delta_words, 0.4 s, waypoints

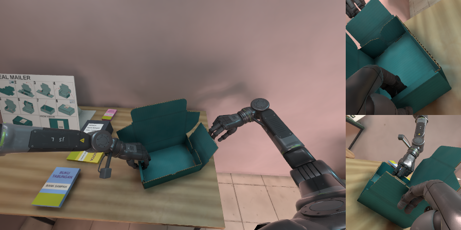R 194 519 407, -48 87 -14, -83 -50 -25, 42, tips 15 18 124, 24 75 125, 6 75 125, -10 40 66, -21 39 60. L -133 569 299, 0 100 1, -95 0 -31, 4, tips 15 -39 124, 24 -59 125, 6 -58 124, -10 -44 56, -22 -42 51. Base. Camera 612, 0 68 73, 100 0 0

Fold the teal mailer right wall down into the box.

R left 52 up 15 near 17 cw 2 open 1t500499500i500500500m500500500r500500499l500500499 L down 9 near 3 tipaway 0 close 4t502482493i499505498m500506498r500500501l501500500 B500500500
